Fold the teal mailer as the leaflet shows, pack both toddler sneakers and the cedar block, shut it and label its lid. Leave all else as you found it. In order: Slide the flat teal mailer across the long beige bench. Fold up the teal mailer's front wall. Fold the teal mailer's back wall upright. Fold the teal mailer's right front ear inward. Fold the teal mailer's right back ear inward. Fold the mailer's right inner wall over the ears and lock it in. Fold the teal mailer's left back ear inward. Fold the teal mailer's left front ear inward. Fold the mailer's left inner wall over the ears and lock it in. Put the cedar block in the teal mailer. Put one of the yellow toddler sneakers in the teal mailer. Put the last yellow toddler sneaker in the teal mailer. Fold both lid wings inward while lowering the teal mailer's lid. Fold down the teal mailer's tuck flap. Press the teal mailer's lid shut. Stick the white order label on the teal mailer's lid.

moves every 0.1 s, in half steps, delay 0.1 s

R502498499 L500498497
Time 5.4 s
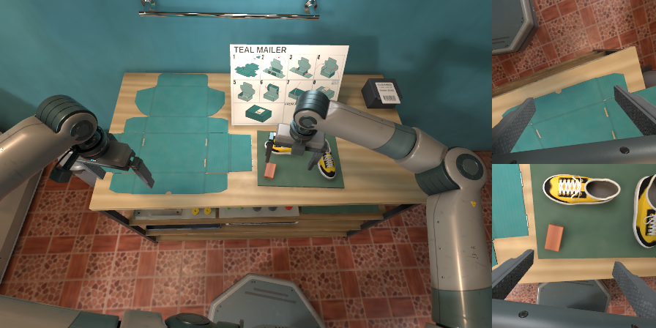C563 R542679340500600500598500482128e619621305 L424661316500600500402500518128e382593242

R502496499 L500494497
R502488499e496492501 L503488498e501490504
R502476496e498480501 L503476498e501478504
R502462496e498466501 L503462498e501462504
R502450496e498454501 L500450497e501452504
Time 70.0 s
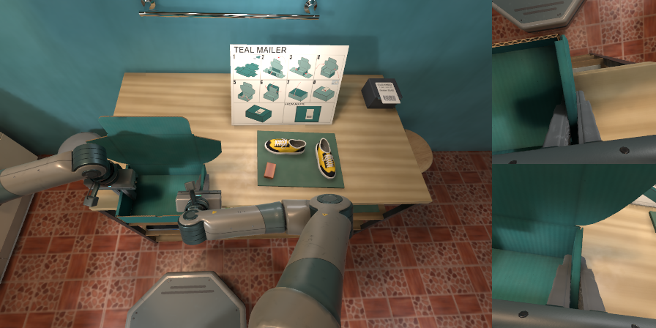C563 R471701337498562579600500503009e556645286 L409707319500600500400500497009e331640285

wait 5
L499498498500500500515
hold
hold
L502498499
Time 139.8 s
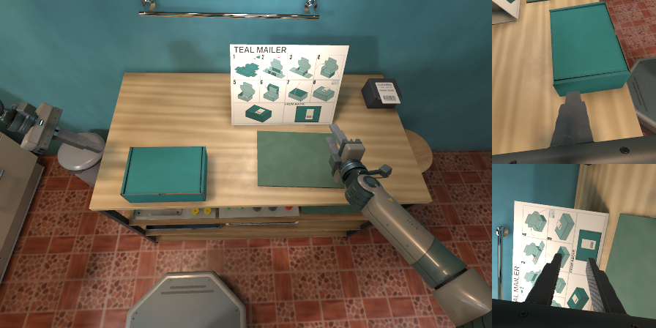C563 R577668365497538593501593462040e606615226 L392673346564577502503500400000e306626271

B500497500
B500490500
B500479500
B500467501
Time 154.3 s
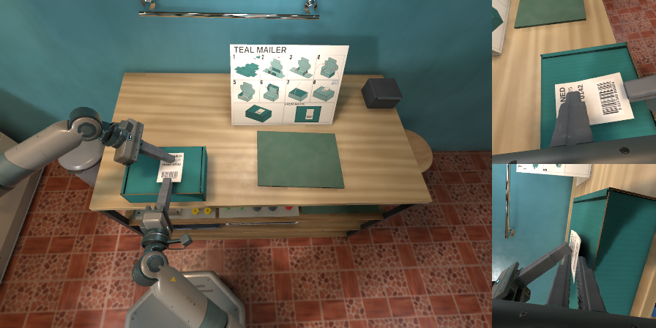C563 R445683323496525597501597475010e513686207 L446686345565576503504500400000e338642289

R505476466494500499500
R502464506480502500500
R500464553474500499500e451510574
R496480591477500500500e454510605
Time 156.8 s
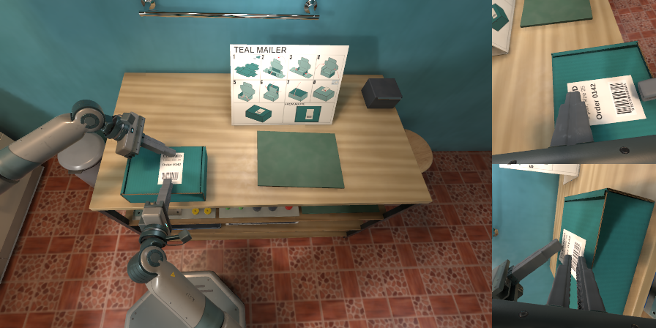C563 R445684325497536593501593464014e508686209 L446685351565576502504499400003e340640292

R530426500497500500510e504502529 L466418495502500489515
R560420513e530500540 L433416490502500483500
R586434528500500500510e558496547 L404432485500500480524
R607454542e583492550 L384454479500500480500
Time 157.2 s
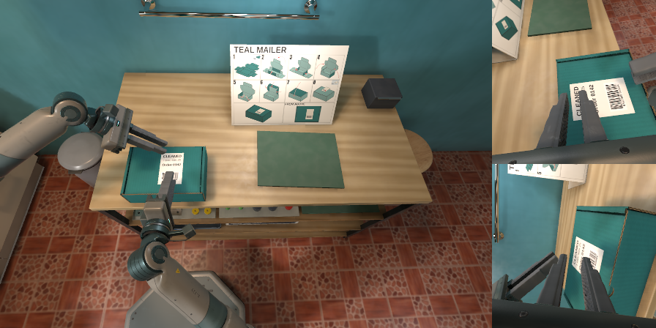C563 R453673326497538593502593462034e512686214 L437673350570572503504500400030e331637288

R616464551500500500511e598486551 L376462478502500479512
R621470552e606482551 L373466478502502479500
R622472553502500499515e612474549 L372466476502502479518
R622472553e614468545 L372468476500502480500
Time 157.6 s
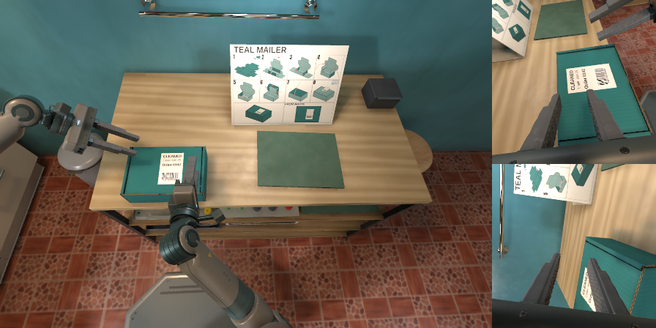C563 R474668336496538593502593462060e529684222 L413667346579562503504500400060e315635275

R616472551e608464541 L378470477501500482500
R584480535e577472530 L412478483500500487500
R546488518e542484516
Re513494508
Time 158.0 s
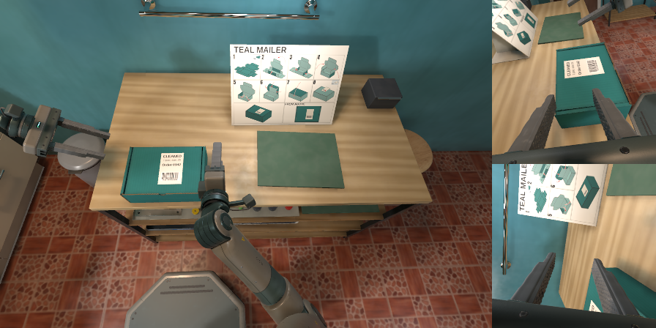C563 R486665342496537593502593463060e543679227 L400664344583556504504501400060e306633266

R506498501
hold
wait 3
R502500499 L504498499
hold
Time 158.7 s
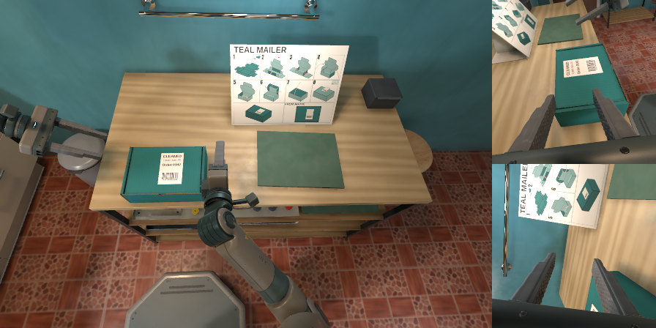C563 R487665342497537593502593463060e544679227 L400664344583556503504500400060e306633266

hold
hold
hold
hold
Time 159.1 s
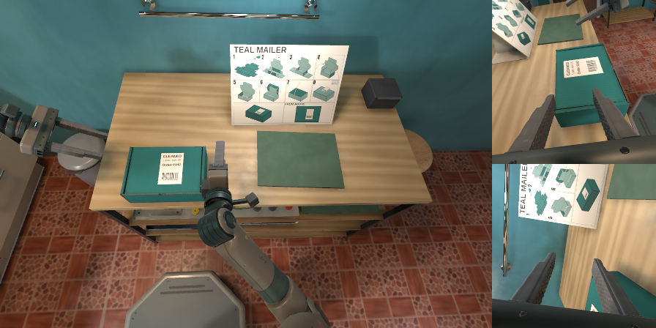C563 R487665342497537593502593463060e544679227 L400664344583556503504500400060e307633266

hold
hold
hold
hold
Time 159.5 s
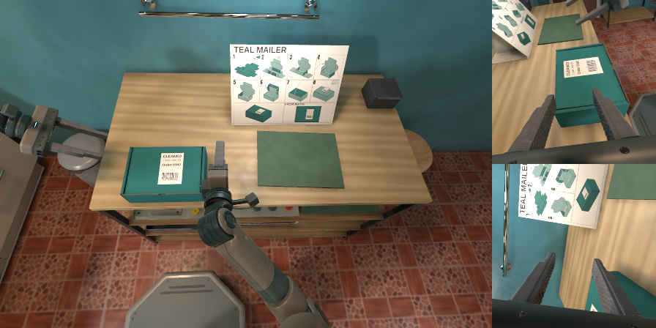C563 R487665342497537593502593463060e544679227 L400664344583556503504500400060e307633266

hold
hold
hold
hold
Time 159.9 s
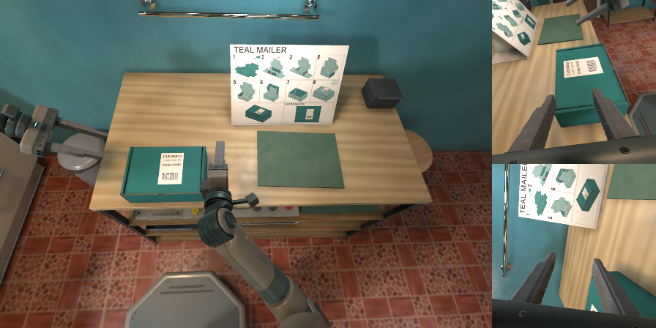C563 R487665342497537593502593463060e544679227 L400664344583556503504500400060e307633266

done
